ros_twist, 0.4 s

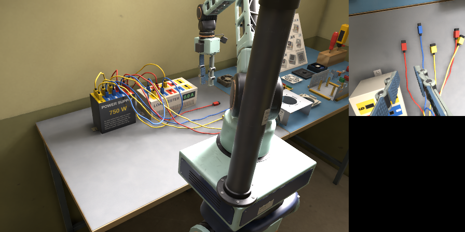R 506 -273 127, -21 5 -98, -98 -6 20, 37. Base. Camera -370 523 717, 67 -49 -55, -56 -82 4

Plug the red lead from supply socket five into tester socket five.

twist: {linear: {x: -0.060, y: -0.048, z: -0.046}, angular: {x: -0.69, y: -0.07, z: 0.20}}
gripper: {position: 0.037}
cmd_vel: {linear: {x: 0.000, y: 0.000}, angular: {z: 0.000}}
